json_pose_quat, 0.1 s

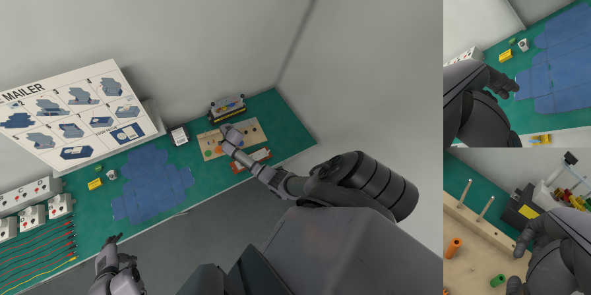R 470 -369 853, 4 -2 -100, 88 -47 5, 12, tips 16 27 109, 23 65 110, 5 44 74, -11 40 66, -27 38 59. L 381 347 1005, 0 0 -100, -100 0 0, 96, tips 15 12 123, 26 -105 124, 5 -106 125, -16 -106 122, -40 -102 103. Base. Camera 197 -42 1728, 24 -27 -93, -74 -67 0
{"right": {"position": [0.470, -0.369, 0.853], "rotation": [0.018, 0.858, 0.512, 0.014], "gripper": 0.012, "thumb": [0.016, 0.027, 0.109], "index": [0.023, 0.065, 0.110], "middle": [0.005, 0.044, 0.074], "ring": [-0.011, 0.040, 0.066], "little": [-0.027, 0.038, 0.059]}, "left": {"position": [0.381, 0.347, 1.005], "rotation": [0.000, -0.707, 0.707, 0.000], "gripper": 0.096, "thumb": [0.015, 0.012, 0.123], "index": [0.026, -0.105, 0.124], "middle": [0.005, -0.106, 0.125], "ring": [-0.016, -0.106, 0.122], "little": [-0.040, -0.102, 0.103]}, "base": [0.000, 0.000, 0.000]}

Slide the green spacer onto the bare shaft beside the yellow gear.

{"right": {"position": [0.469, -0.368, 0.835], "little": [-0.027, 0.038, 0.060]}}
